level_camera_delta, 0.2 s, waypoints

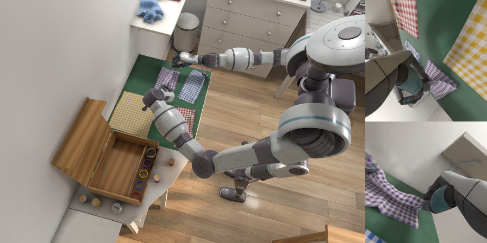R 62 1270 1128, -59 80 14, -77 -60 20, 0, tips 20 52 154, 30 67 156, 5 61 154. L -7 1269 937, -18 41 89, -89 -45 2, 0, tips 18 -47 154, 30 -60 154, 5 -62 155. Base. Camera 1328, 8 87 49, 100 -9 0

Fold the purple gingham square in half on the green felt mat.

R514518496499500496500t502511497i499492497m500498499 L511511497497505506500t504488497i499505498m501504498 B500501500
